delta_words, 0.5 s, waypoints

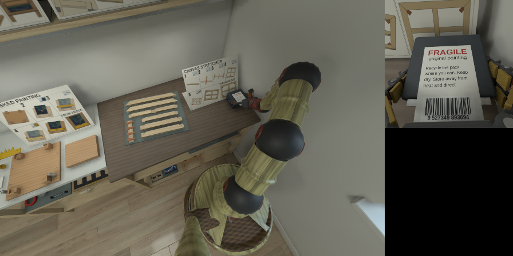R 342 874 726, -34 61 72, 91 1 41, 120. Base. Camera 913, 0 88 47, 100 0 0

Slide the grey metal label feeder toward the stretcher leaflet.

R right 7 down 2 away 5 cw 1 open 12 B500500500
